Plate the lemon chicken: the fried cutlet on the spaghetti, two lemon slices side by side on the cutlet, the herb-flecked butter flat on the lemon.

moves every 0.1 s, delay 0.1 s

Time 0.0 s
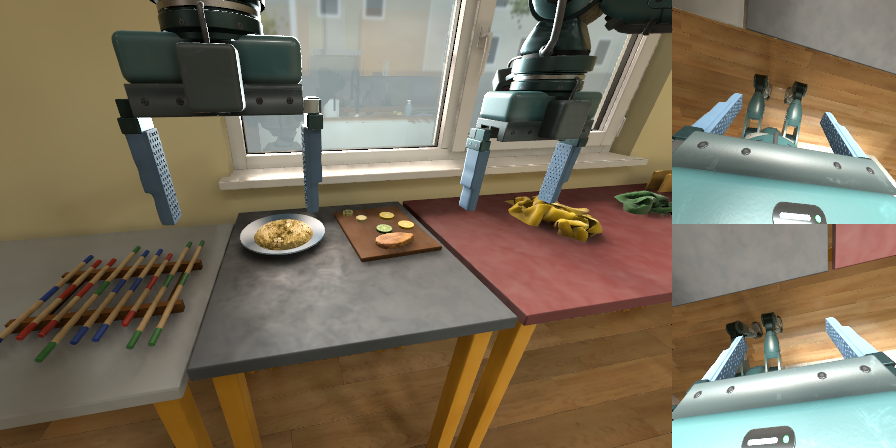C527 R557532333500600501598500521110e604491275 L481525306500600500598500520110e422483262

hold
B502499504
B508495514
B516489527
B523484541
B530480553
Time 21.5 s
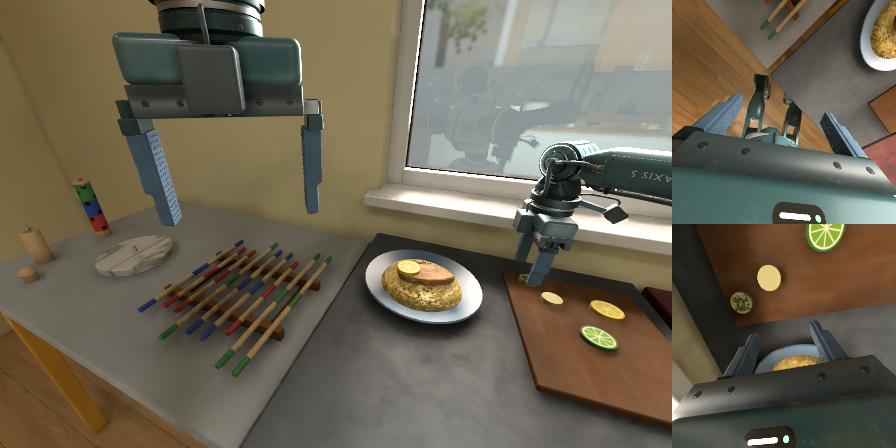C527 R599580360500600500473500404070e617521289 L481525306500600500598500520110e421483263

R550505486500500500500
R550507486e515519482
R548509487
R543509489
R537507491
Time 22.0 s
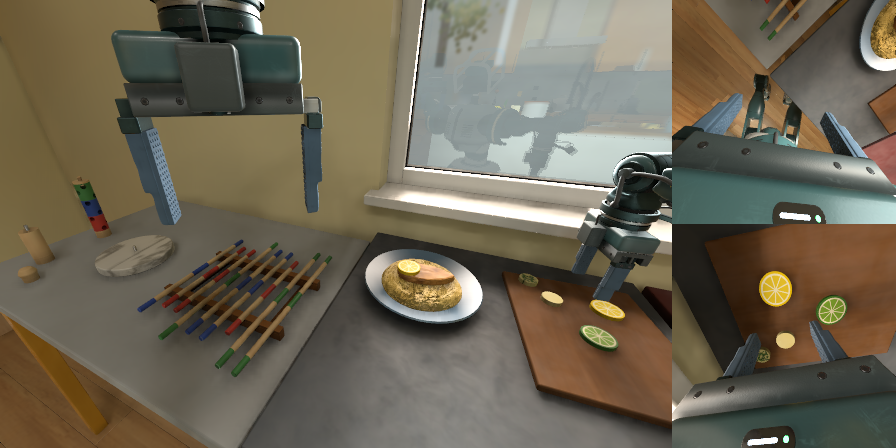C527 R625583353500600500473500404070e625530278 L481524306500600500598500520110e421483262

R526506493
R516504495
R508502498
hold
R500500500
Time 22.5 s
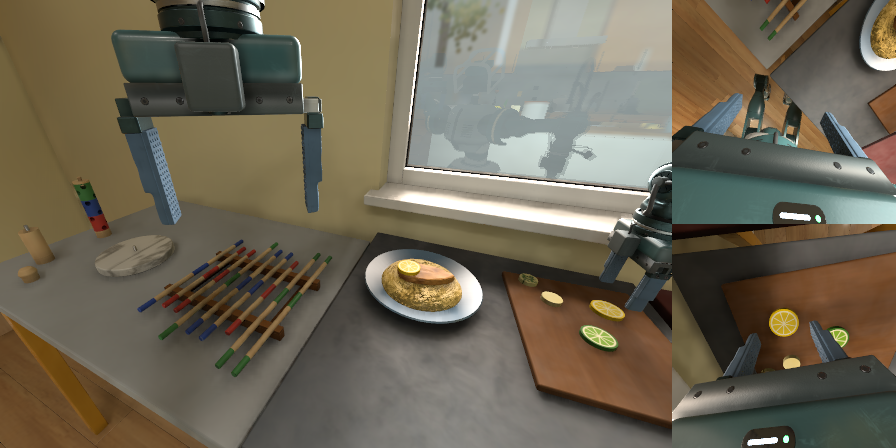C527 R635585351500600500472500404070e627533276 L481524306500600500598500520110e422483263

hold
R500501500500500500497
R499509500500500500496
R499517500
R499522500500500501497
R499521500
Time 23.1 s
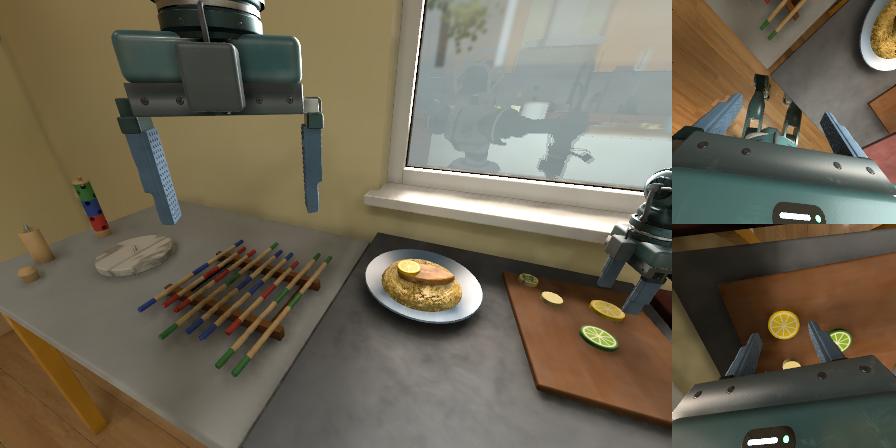C527 R635589351500600500473500404066e627533276 L481524306500600500598500520110e422483262

R500517500500500500497
R500511500
R500506500500500500497
hold
hold
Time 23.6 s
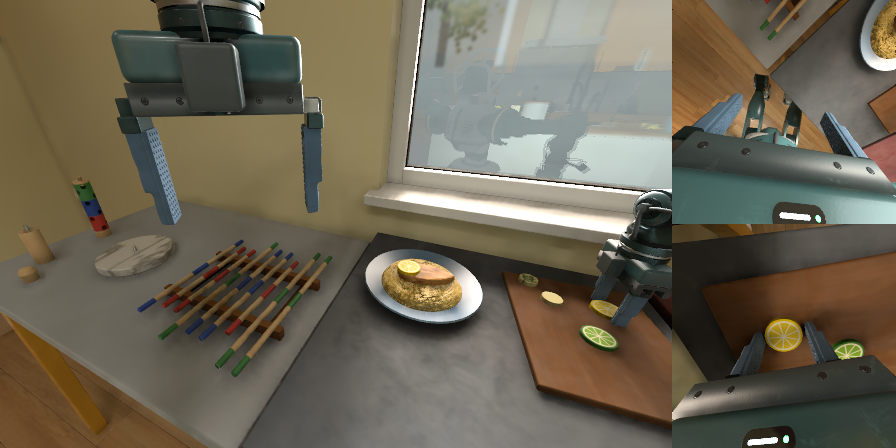C527 R635596351500600500473500404057e627535276 L481524306500600500598500520110e422483262

R500500500500500500497
hold
R500500500500500500497
hold
R500500500500500500497
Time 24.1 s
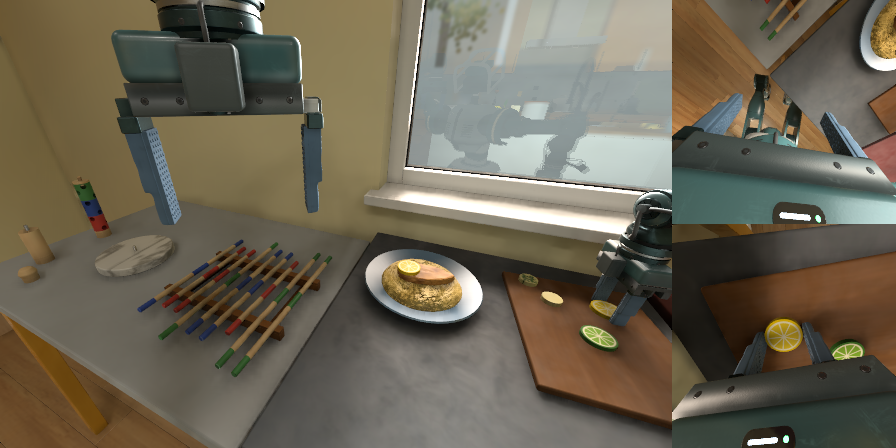C527 R635596351500600500473500404051e627535276 L481524306500600500598500520110e422483262

hold
R500499500500500500497
R500492500
R499483500
R497473501
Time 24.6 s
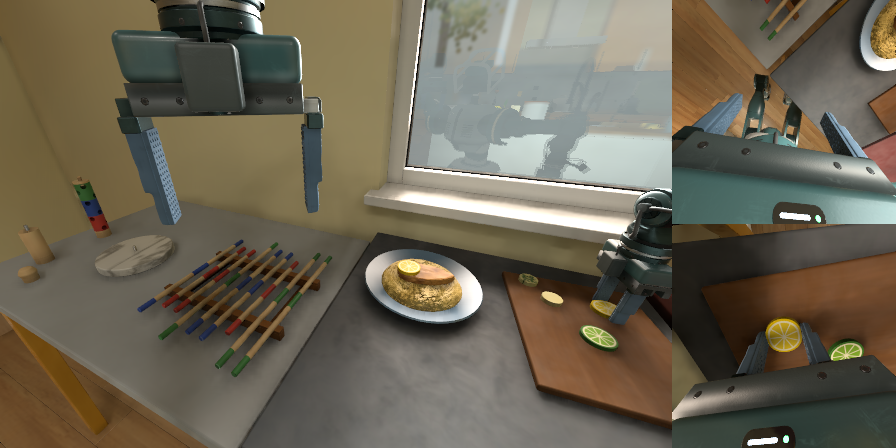C527 R635595350500600500473500404046e627534276 L481524306500600500598500520110e422483262

R495468502
R493475503
R491485503
R493495502
Re500502500
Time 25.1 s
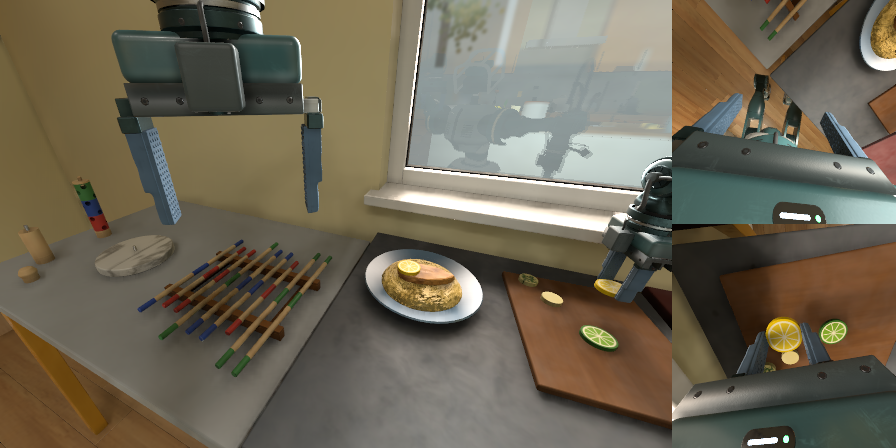C527 R632583351500600500473500404046e627531276 L481524306500600500598500520110e422483262

hold
hold
R492499502
R483498505
R469497509
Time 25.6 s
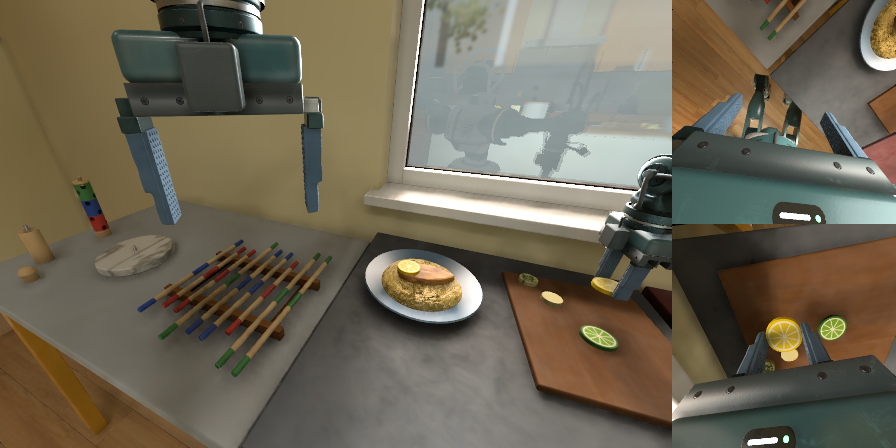C527 R630583352500600500472500404046e626531277 L481524306500600500598500520110e422483263

R459496512
R451496514
R449497515e486488519
R447498515
R447499515
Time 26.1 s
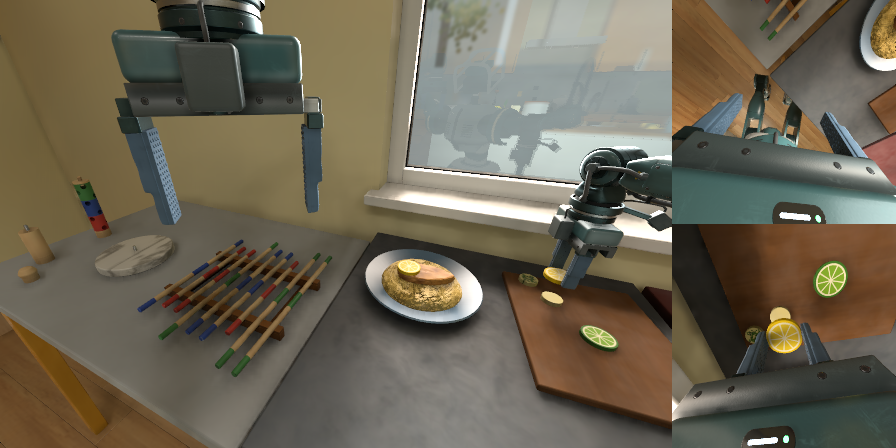C527 R609581358500600500473500404046e621525284 L481524306500600500598500520110e422483262

R447498516
R447499516
R449500515
R449500515500500500500e471493525
R452500514e471495523
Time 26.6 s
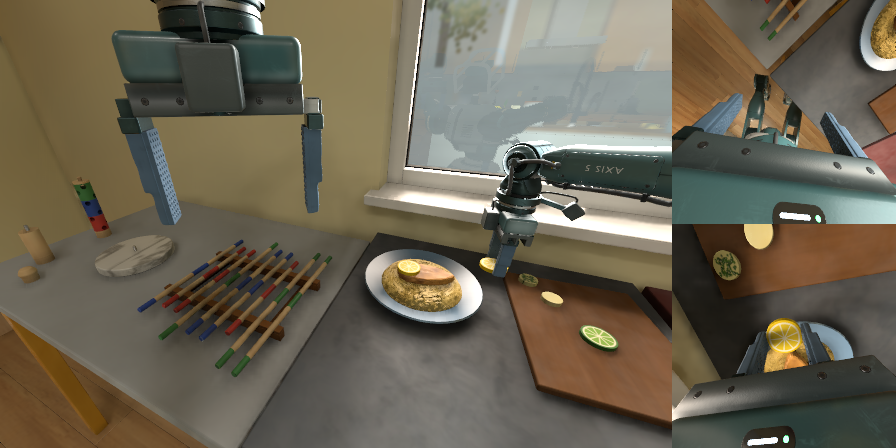C527 R580581366500600500473500404046e608517297 L481525306500600500598500520110e422483262

R455501513e472497521
R462505512
R470511509
R481516506
R490517504
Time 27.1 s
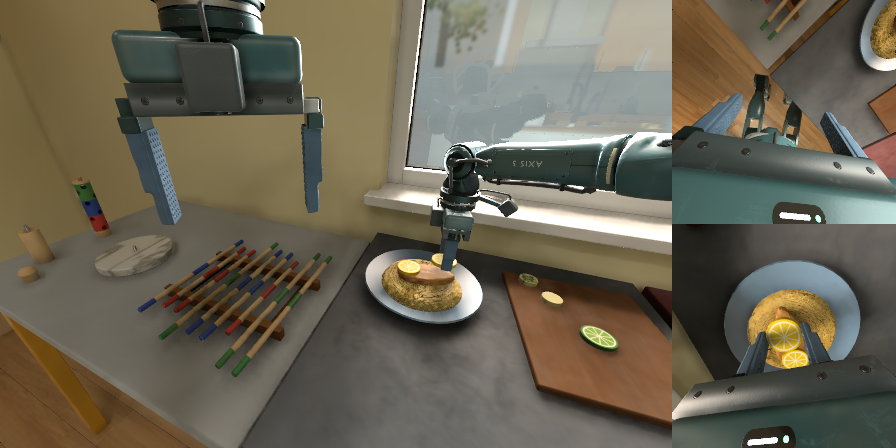C527 R559583372500600499473499404046e594516307 L481524306500600500598500520110e422483262

R496515501
R499511500500501500517
hold
hold
hold
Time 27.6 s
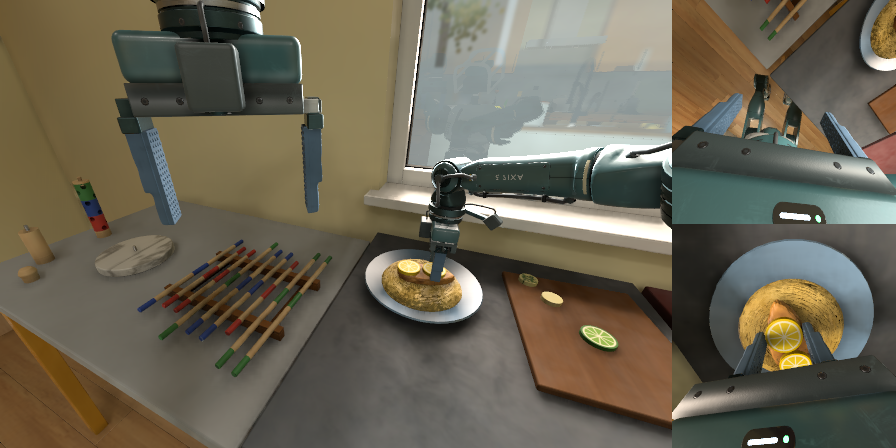C527 R556590373500600499472499404056e592519310 L481524306500600500598500520110e422483262

hold
hold
R501492500
R504483500
R517476500
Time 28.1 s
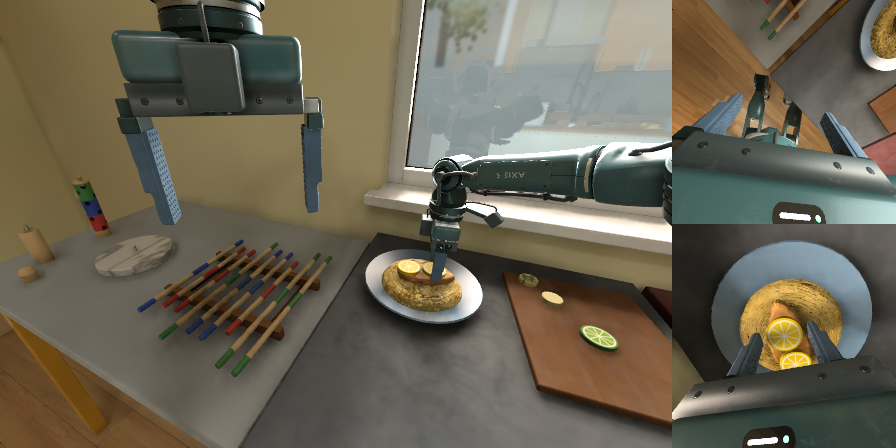C527 R556587373500600500472500404063e592518309 L481525306500600500598500520110e422483262

R532477500500500500493
R545485500
R553494500e524507486
R556501500
R556503500e517504488
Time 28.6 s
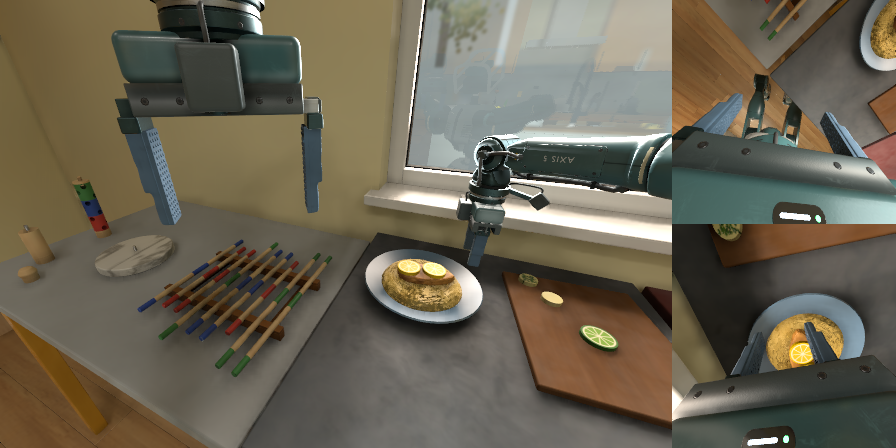C527 R577579374500600500472500404056e600517303 L481524306500600500598500520110e422483263

R556505500
R554506500
R549510500
R541511500
R529510500
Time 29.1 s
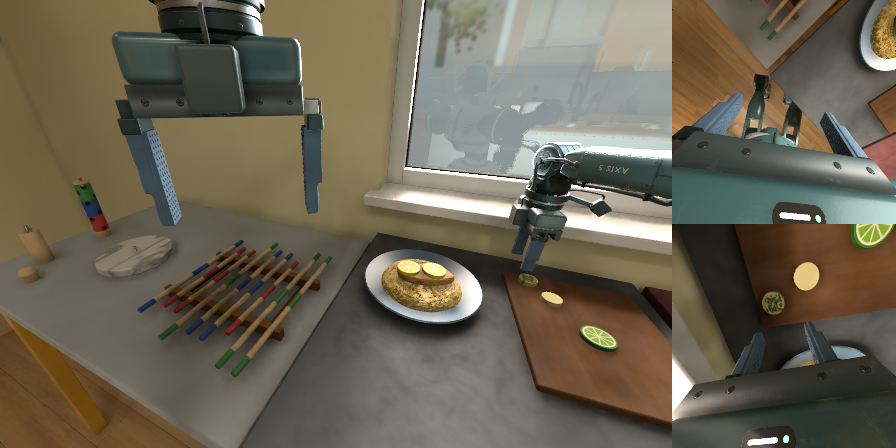C527 R604583374500600499472499404056e608521299 L481525306500600500598500520110e421483262

R518507500e500501500
R508503500e498497500
hold
hold
hold
R499508501501500500497
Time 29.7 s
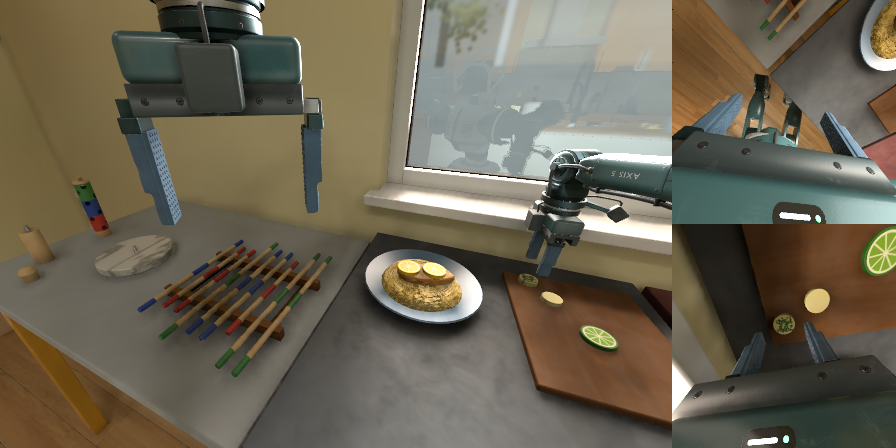C527 R611585373500600500472500404056e608522299 L481525306500600500598500520110e422483262

R499517501
R499523500
R499521500500500500497e497502504
R499516500
R499511501500500500497
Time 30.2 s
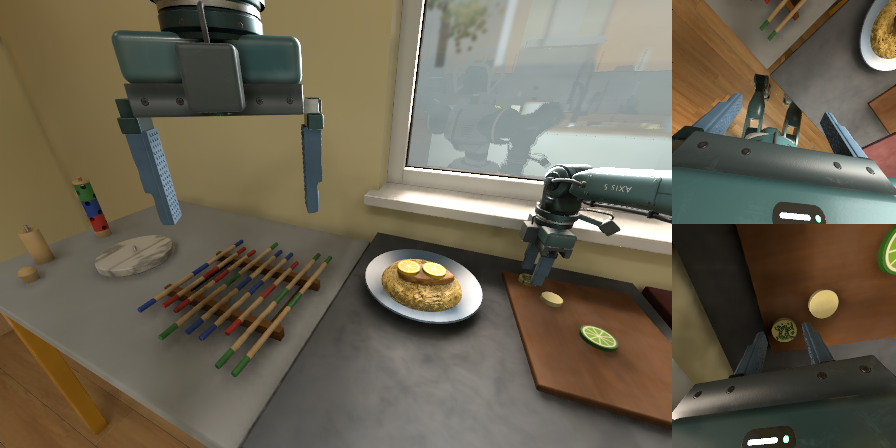C527 R611593374500600500472500404050e608524300 L481525306500600500598500520110e421483262

R500506500
R500502500500500500497
hold
R500500500500500500497
hold
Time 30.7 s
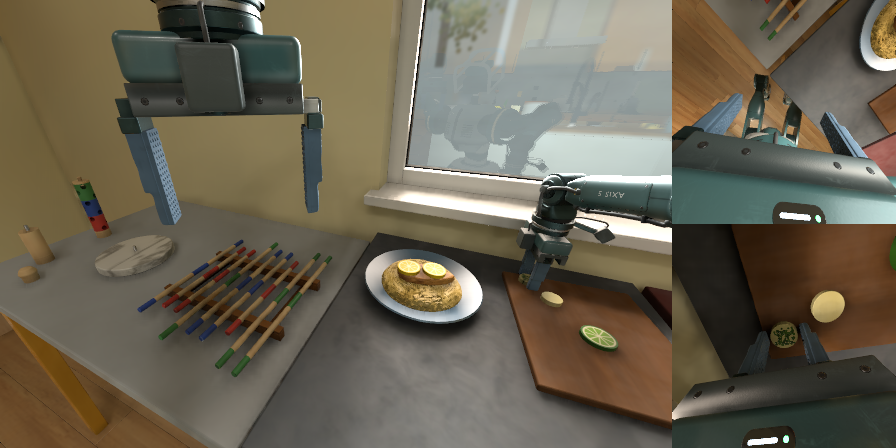C527 R610596374500600500472500404044e608524300 L481524306500600500598500520110e422483263

R500499500500500500497
hold
R500500500500500500497
hold
R500500500500500500497
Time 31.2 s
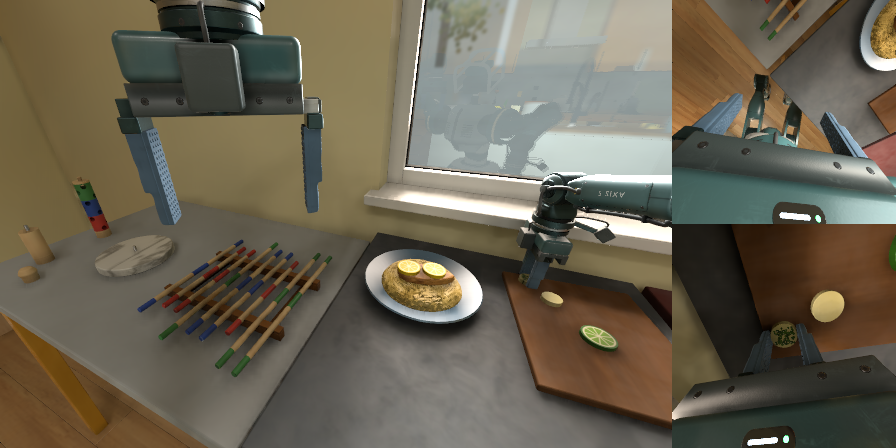C527 R610596374500600500472500404035e608524300 L481525306500600500598500520110e422483262

hold
R500499500
R500492500
R500483500
R498473500
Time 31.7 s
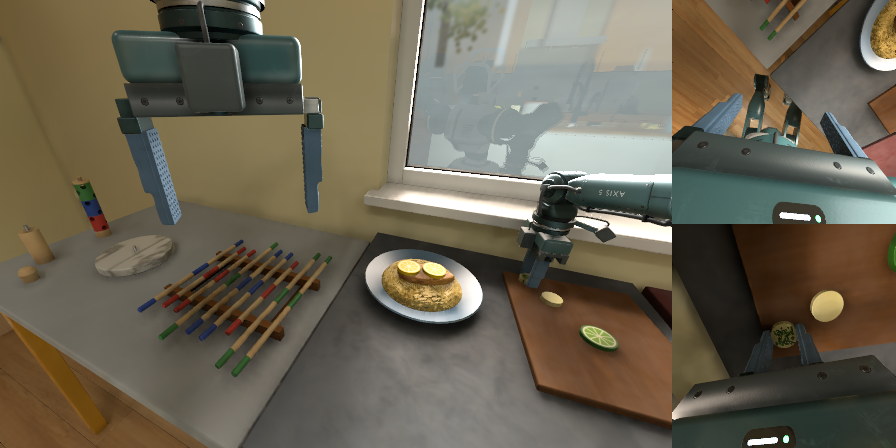C527 R610595374500600500472500404033e608524300 L481525306500600500598500520110e422483262

R495469500
R491476500
R490486500
R493494500
hold
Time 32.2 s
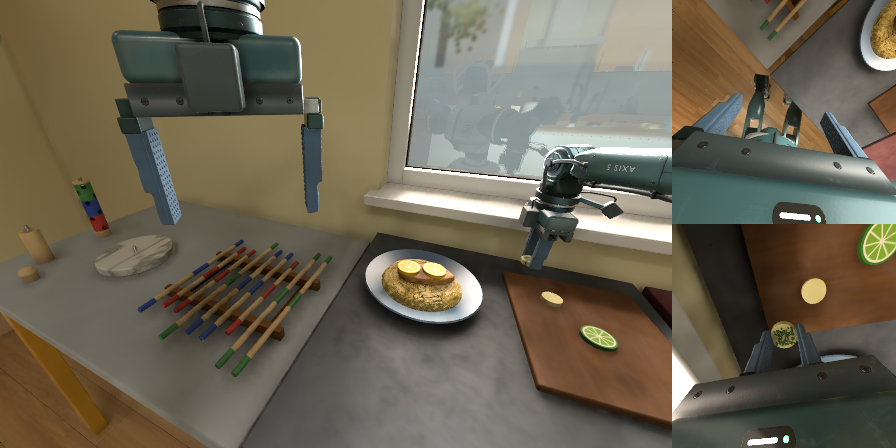C527 R607583374500600500472500404033e607518299 L481525306500600500598500520110e422483263

hold
hold
R493499501
R483497501
R469494501
R459492501
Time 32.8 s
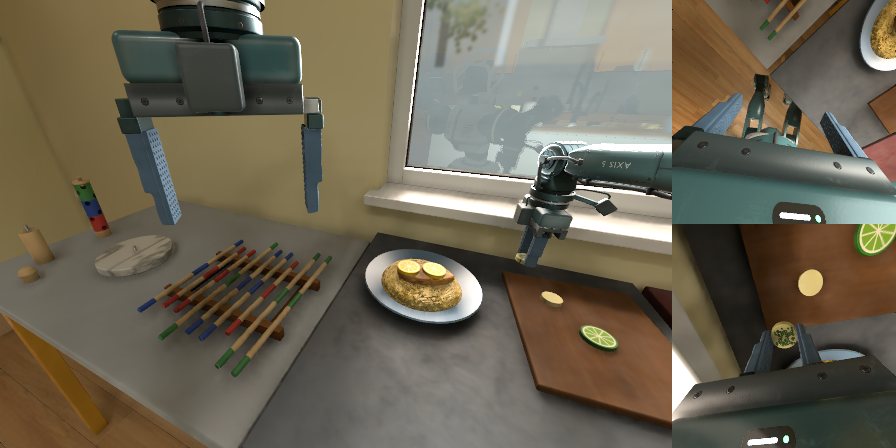C527 R603582374500600500472500404033e606517299 L481525306500600500598500520110e421483262

R452492502
R448494502
R447496502e481492510
R446497502e480495511
R447499502
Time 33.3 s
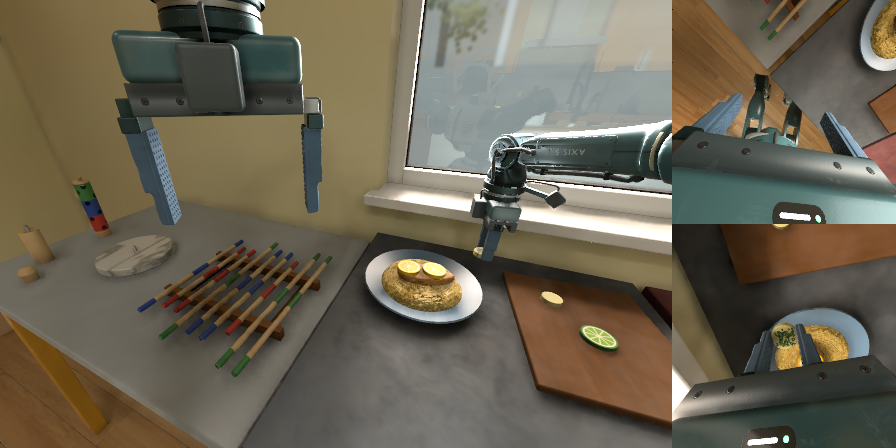C527 R579579375500600500472500404033e598512303 L481525306500600500598500520110e422483263

R448500501
R452501501
R456502502e478502512
R464507502e486511512
R472511501e494517511
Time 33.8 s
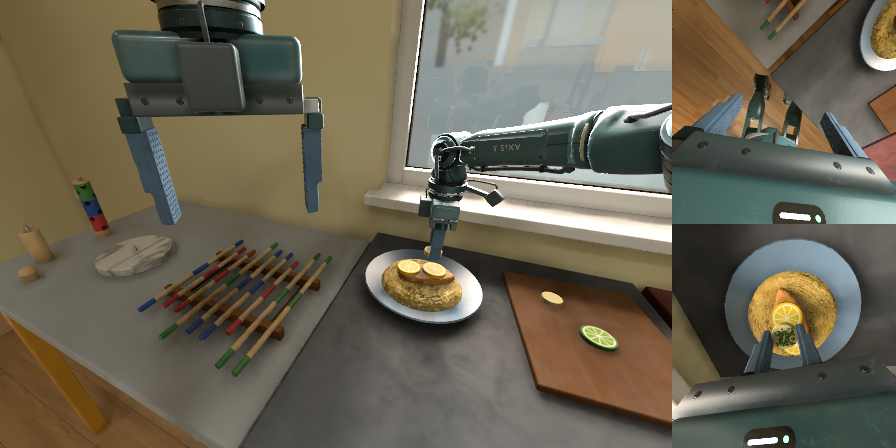C527 R552579376500600500472500404033e585510309 L481524306500600500598500520110e422483263

R482515500e498517509
R490517500e499513507
R496514500
R499510501500500500516
R500505500
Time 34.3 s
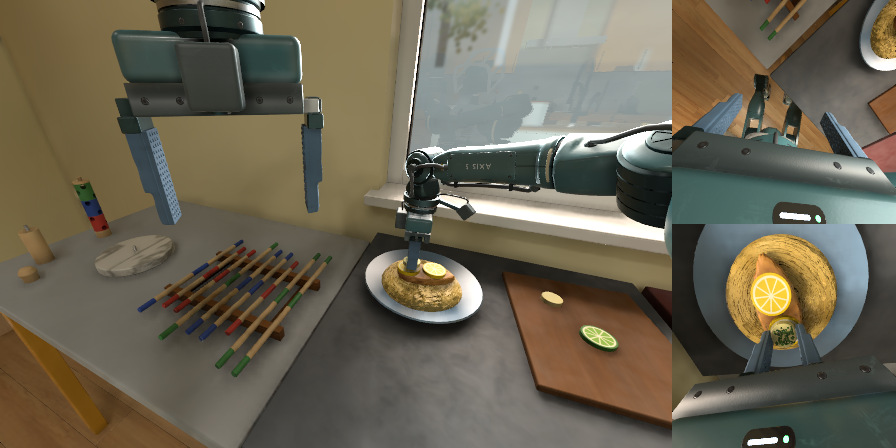C527 R543586376500600500472500404033e583517313 L481525306500600500598500520110e422483262

hold
hold
hold
hold
R500493500
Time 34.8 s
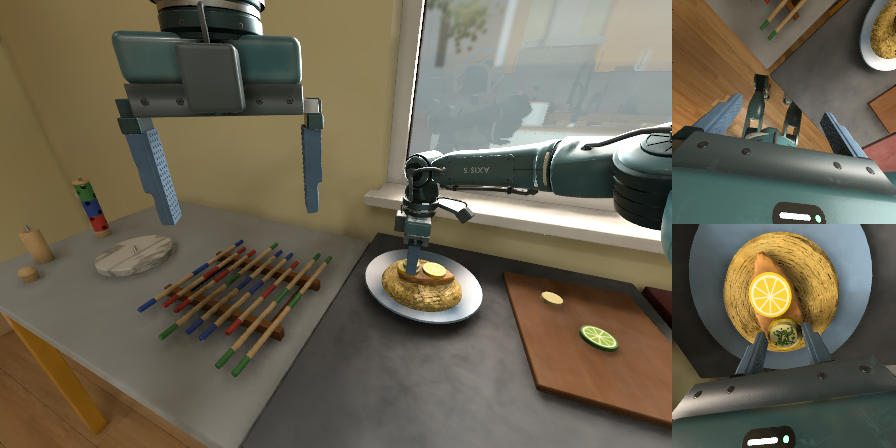C527 R543587376500600500472500404049e583517313 L481525306500600500598500520110e422483262

R500485500
R500473498
R501464495500500500540
R501458487500500500540
R502458478500500500540e515482484
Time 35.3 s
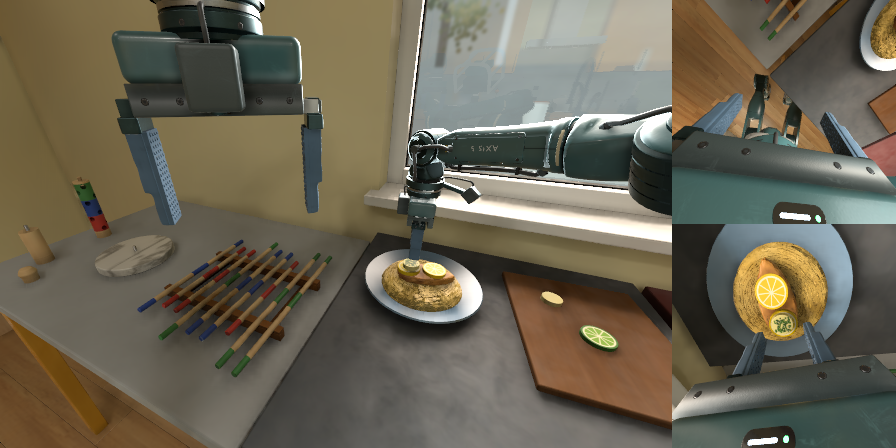C527 R543575374500600500472500404057e583513311 L481525306500600500598500520110e422483262

R503463469500500500540
R505470465499500500539
R504476466
R503482472
R502487480
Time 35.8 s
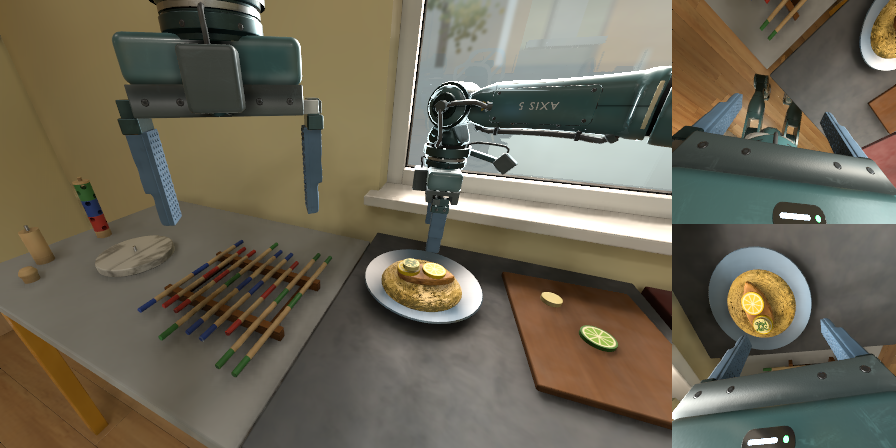C527 R545558358500600500472500404102e593504301 L481525306500600500598500520110e422483263

R501492487
R501496494500500500500
hold
R500500500
hold
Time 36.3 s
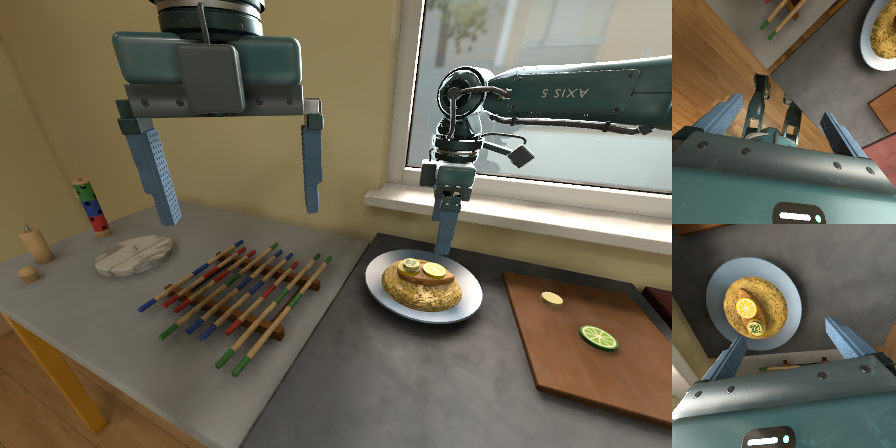C527 R546555353500600500472500404110e596502297 L481525306500600500598500520110e421483263

hold
hold
hold
hold
hold
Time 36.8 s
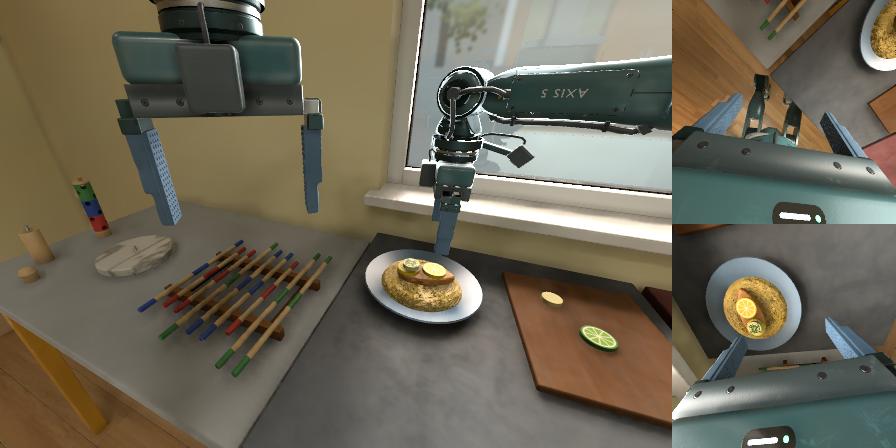C527 R546555353500600500472500404110e596502297 L481525306500600500598500520110e421483262

hold
hold
hold
hold
hold
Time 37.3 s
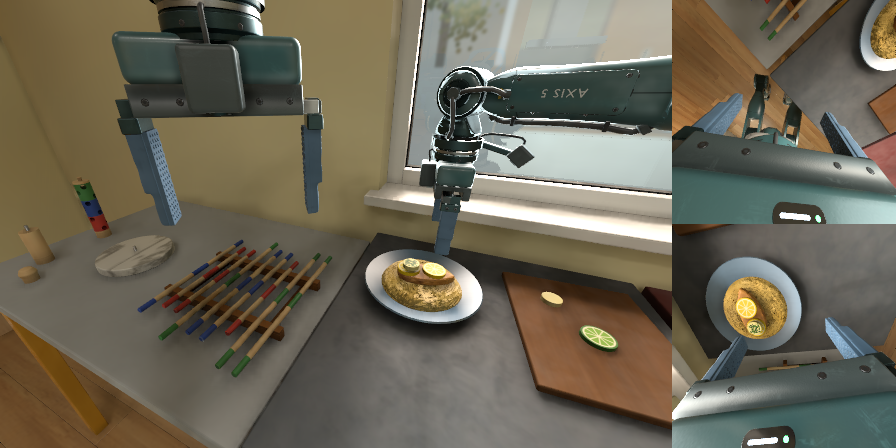C527 R546555353500600500472500404110e596502297 L481525306500600500598500520110e421483262

done
